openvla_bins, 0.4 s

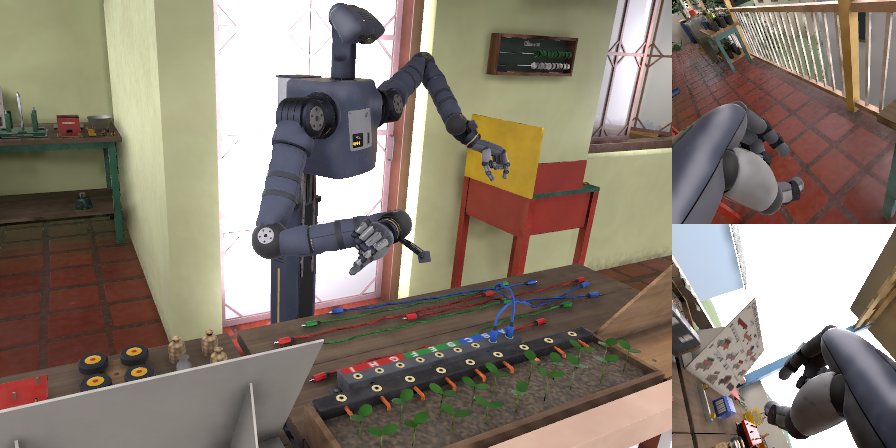R 43 86 1099, -67 61 -42, 17 -42 -89, 15, tips 15 26 124, 15 68 125, 6 44 74, -9 40 66, -21 39 59. L 542 -161 1788, 17 98 -1, -98 17 -8, 15, tips 15 -26 124, 15 -68 125, 7 -44 74, -10 -40 66, -22 -39 60. Base. Camera 611, 4 -95 -32

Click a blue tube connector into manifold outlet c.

116 127 147 132 115 153 40 128 128 128 128 128 128 128 128 128 128 128 128 128 128 128 128 128 128 128 128 128 41 128 128 128 128 128 128 128 128 128 128 128 128 128 128 128 128 128 128
